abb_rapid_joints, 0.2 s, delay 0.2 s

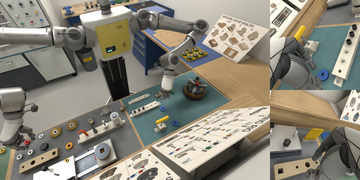R joints 48 112 -68 106 -112 49 -108, 474 -614 169, 0 1 -100, 71 -70 0, 10, tips 16 33 135, 17 71 136, 7 47 81, -11 43 71. L joints 59 64 -81 134 35 -52 57, 527 123 92, 1 -1 -100, -75 66 -2, 8, tips 17 -33 123, 18 -69 124, 7 -47 80, -11 -43 71. Torso joints 770. Camera 897 -240 732, -60 27 -75, 47 88 -6
T_ROB_R: MoveAbsJ [48.3,112.1,-67.8,106.2,-112.0,48.6,-108.4], vmax, fine, tool0;
T_ROB_R: g_MoveTo 10.3;
T_ROB_R: Set_thumb [15.6,32.6,134.5];
T_ROB_R: Set_index [16.8,71.2,135.7];
T_ROB_R: Set_middle [6.7,46.9,80.6];
T_ROB_R: Set_ring [-10.9,43.4,71.1];
T_ROB_L: MoveAbsJ [58.5,64.3,-80.6,134.0,34.7,-51.9,56.9], vmax, fine, tool0;
T_ROB_L: g_MoveTo 7.9;
T_ROB_L: Set_thumb [16.8,-33.5,122.7];
T_ROB_L: Set_index [18.0,-68.6,124.0];
T_ROB_L: Set_middle [7.0,-46.5,80.0];
T_ROB_L: Set_ring [-10.5,-43.4,71.4];
Set_torso [769.9];

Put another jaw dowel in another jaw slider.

T_ROB_R: MoveAbsJ [48.3,112.2,-67.8,106.3,-112.0,48.6,-108.3], vmax, fine, tool0;
T_ROB_R: g_MoveTo 10.6;
T_ROB_R: Set_thumb [15.7,32.6,134.6];
T_ROB_R: Set_index [16.6,71.6,135.7];
T_ROB_R: Set_middle [6.6,46.8,80.5];
T_ROB_R: Set_ring [-10.9,43.4,71.2];
T_ROB_L: MoveAbsJ [58.3,49.8,-82.3,130.2,30.1,-59.8,59.9], vmax, fine, tool0;
T_ROB_L: g_MoveTo 8.1;
T_ROB_L: Set_thumb [16.8,-34.1,122.7];
T_ROB_L: Set_index [18.0,-68.2,123.9];
T_ROB_L: Set_middle [7.0,-46.8,79.7];
T_ROB_L: Set_ring [-10.5,-43.4,70.8];
